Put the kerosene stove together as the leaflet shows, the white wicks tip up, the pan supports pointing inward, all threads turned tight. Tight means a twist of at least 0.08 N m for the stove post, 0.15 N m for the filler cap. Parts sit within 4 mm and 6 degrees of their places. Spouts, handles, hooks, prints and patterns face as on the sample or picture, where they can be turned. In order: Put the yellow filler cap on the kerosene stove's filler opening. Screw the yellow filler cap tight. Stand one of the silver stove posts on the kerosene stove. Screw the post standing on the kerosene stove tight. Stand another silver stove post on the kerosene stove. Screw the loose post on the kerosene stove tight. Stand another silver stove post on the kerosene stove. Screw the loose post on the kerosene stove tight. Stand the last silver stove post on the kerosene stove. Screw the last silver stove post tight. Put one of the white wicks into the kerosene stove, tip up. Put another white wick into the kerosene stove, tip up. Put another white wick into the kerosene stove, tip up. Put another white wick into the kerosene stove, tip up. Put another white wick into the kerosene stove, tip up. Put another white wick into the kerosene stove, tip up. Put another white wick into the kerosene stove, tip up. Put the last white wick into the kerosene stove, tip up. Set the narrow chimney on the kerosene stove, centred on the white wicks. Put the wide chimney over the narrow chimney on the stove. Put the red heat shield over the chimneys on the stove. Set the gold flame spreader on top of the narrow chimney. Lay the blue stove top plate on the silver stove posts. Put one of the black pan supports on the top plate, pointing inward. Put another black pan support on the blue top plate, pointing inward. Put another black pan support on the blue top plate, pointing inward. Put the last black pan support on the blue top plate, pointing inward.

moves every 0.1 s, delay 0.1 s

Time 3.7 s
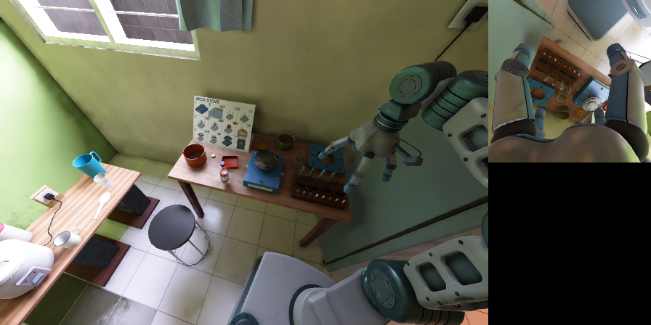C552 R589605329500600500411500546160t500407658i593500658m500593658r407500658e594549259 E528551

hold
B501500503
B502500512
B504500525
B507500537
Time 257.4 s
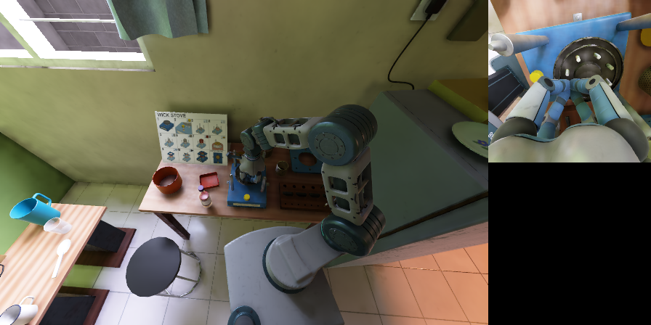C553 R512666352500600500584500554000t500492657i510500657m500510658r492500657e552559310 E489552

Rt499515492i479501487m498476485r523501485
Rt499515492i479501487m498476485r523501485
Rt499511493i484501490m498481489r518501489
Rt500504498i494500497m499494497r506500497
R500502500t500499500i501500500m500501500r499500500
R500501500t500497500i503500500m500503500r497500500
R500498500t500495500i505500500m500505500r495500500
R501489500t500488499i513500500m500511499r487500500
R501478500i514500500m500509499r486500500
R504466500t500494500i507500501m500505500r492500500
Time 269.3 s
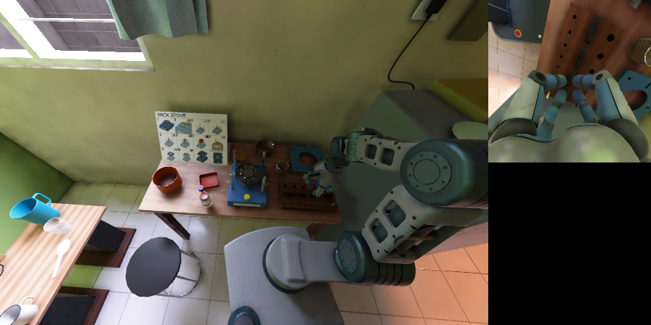C553 R585662336500600500546500589022t500479657i521500657m500521657r479500657e581550282 E489552

R545511480500505499500
R537515483500504499500
R527519489500504499500
R515519494
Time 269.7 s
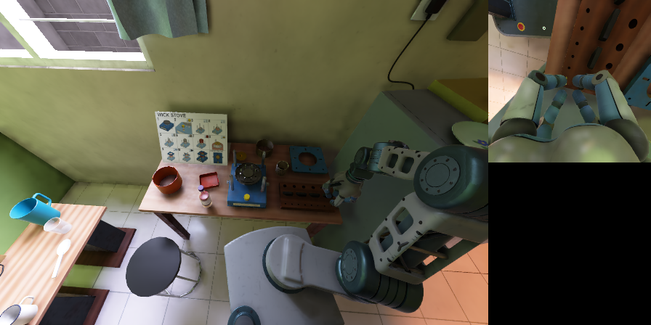C553 R602668328500600500551500586022t500479657i521500657m500521657r479500658e586552278 E489552

R506514497
R501507499500501500500
R500502500
hold
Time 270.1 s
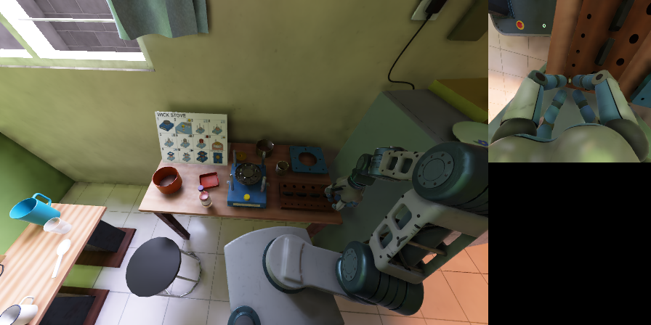C553 R605673327500600500553500585022t500479657i521500657m500521657r479500658e588554282 E489552

hold
R499505500t500505500i496500500m500495500r505500500
R499510499
R500511500t500505500i496500500m500495500r505500500
R500509500t500505500i496500500m500495500r505500500
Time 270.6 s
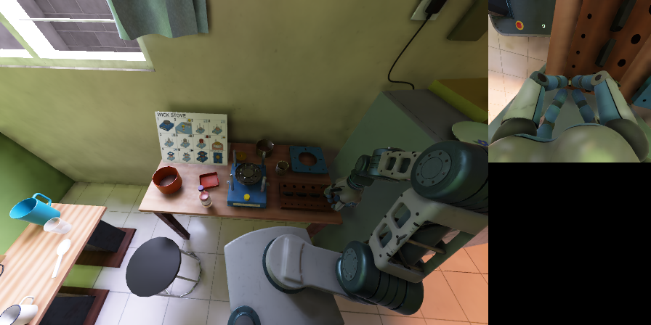C553 R605675327500600500554500584016t500483657i518500657m500518658r482500658e589555283 E489552

R500505500t500505500i496500500m500495500r505500500
Rt500505500i496500500m500495500r505500500
Rt500505500i496500500m500495500r505500500
Rt500505500i496500500m500494500r506500500
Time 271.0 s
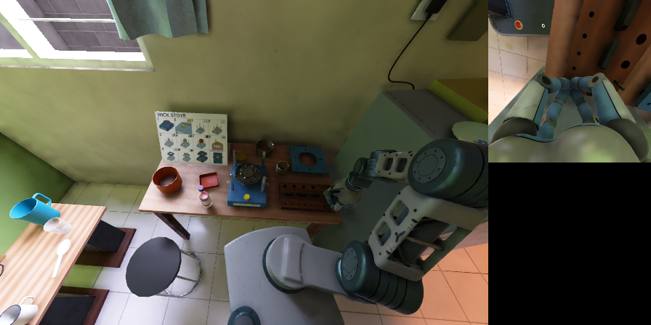C553 R605677327500600500554500584005t500488658i514500657m500513658r487500658e589555285 E489552

Rt500501499i495500500m500499499r507500499
Rt500500499i494500500r502500499
R500499500t500505498i496500498m500493497r506500497
R500497500t500511495i488500493m500484492r514500492
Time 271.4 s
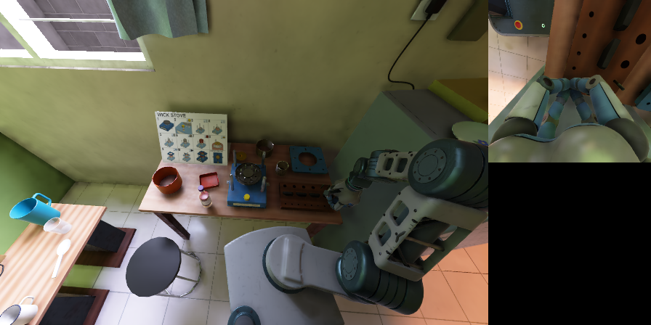C553 R605677327500600500554500584004t500489658i512500659m500512658r490500659e589555285 E489552

R500491500t500516492i481500487m500477487r523500486
R499485500t500512493i484500490m500481489r519500489
R497477501
R493472503i485500491
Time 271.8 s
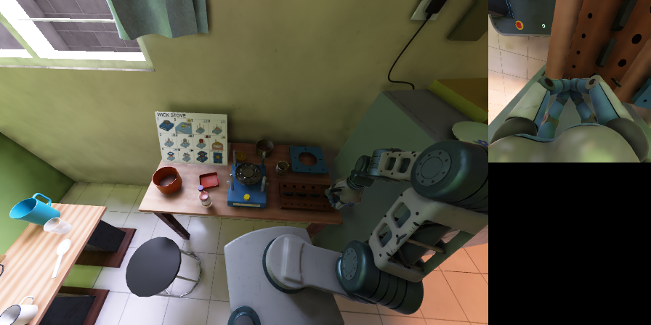C553 R605674327500600500554500584000t500491658i510500657m500510658r491500658e588554282 E489552

R481472507t500512493i484500490m500480488r519500488
R469476511t500513493i482500489m500478487r521500487
R459482515500501500500t500515492i480500487m500476485r523500485
R454487517t500516491i479500486m500475484r524500484
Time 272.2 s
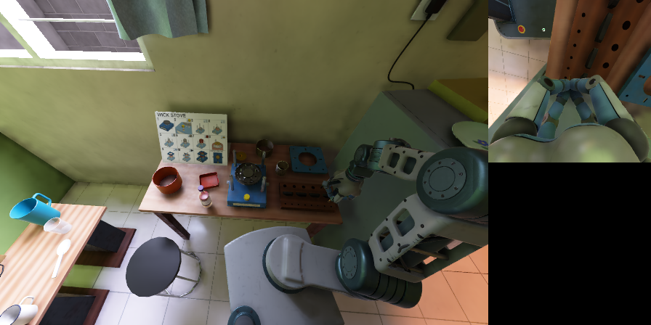C553 R597662330500600500553500585000t500491657i510500657m500510658r491500658e584550276 E489552

R451489517
R450489518m500475485
R450489518500501500500
R451489518
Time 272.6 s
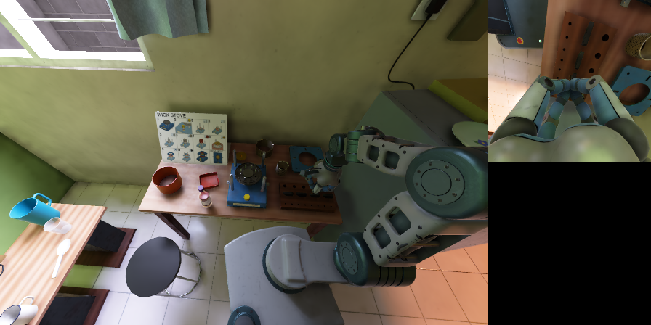C553 R577657337501600500554499584000t500492658i510500657m500510658r491500658e579549278 E489552

R451488518500501501500
R451488518
R451489518e487504520
R451489518500501500500e484505521
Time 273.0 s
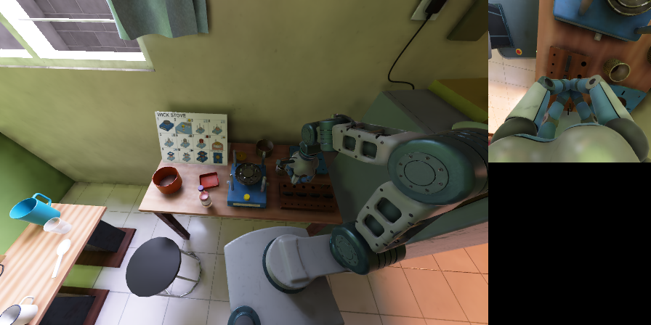C553 R556652344500600500556500583000t500491658i510500657m500510658r491500658e575549285 E489552

R451489517
R450489518500501501500t500514492i481500488m499477486r522500486
R452490518t500511494i485500491m499482489r518500489
R455492516t500512494i484500491m499480489r519500489
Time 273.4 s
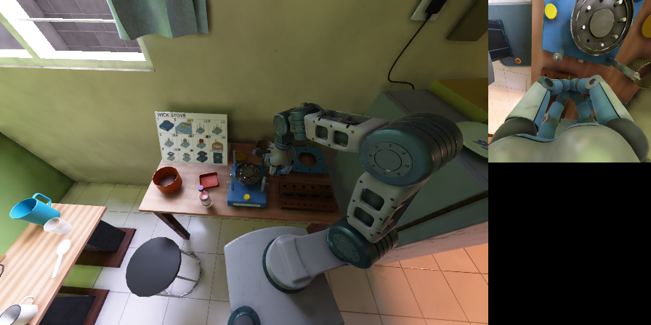C553 R535647351501600500557500582000t500491658i510500657m500510658r491500658e568551295 E489552

R462500513t500511494i485500491m499481489r518500489
R472507510m499481489
R484512506t500512493i484500490m499480488r519500488
R493512503t500511494i485500491m499481489r518500489
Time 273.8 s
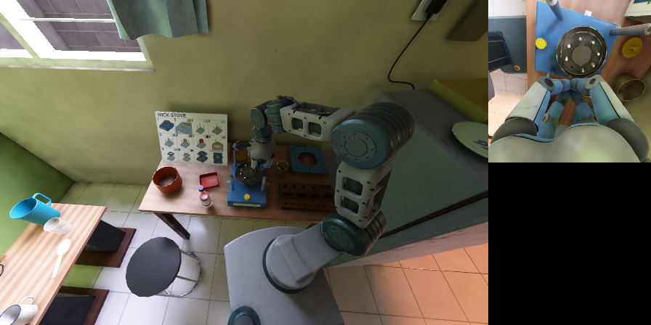C553 R519647357500600500557500582000t500491658i511500657m500510658r491500658e560554304 E489552

R498509501m499481489
R500505500500501500500m499481489
R501503500
hold
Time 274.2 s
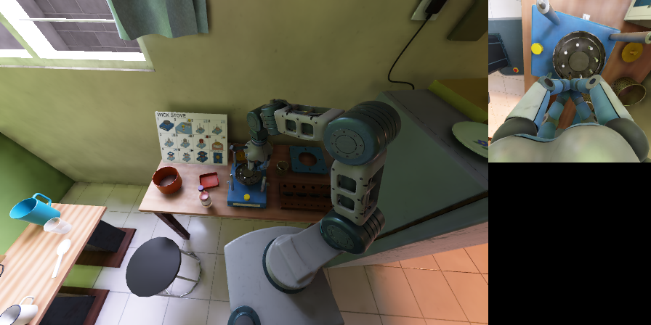C553 R517651357500600500558500582000t500491658i511500657m500510658r491500658e558555307 E489552

hold
hold
hold
R501504499
R502509499
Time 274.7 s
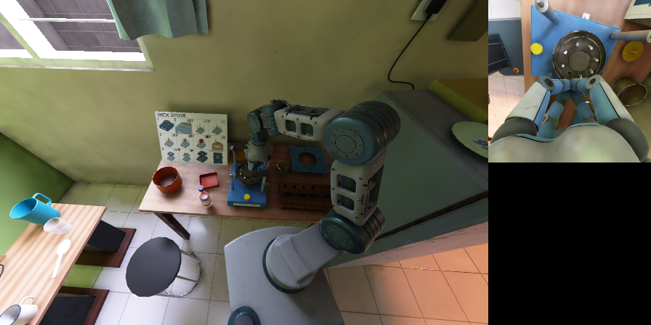C553 R517651357500600500558500582000t500491658i511500657m500510658r491500658e558555307 E489552

R501511499
R500511500
R500512500
R500512500
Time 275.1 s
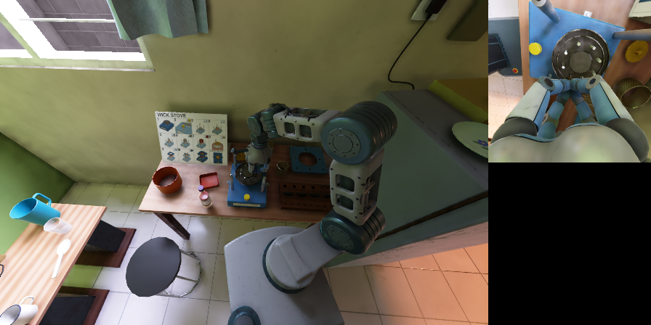C553 R518655357500600500558500582000t500491658i511500657m500510658r491500658e557555308 E489552

R500512500
R499513500t500512493i484501490m499480488r519501488
R499514500t500513493i481501489m499478486r521501487
R499515500t500515491i479501487m499476484r523501485
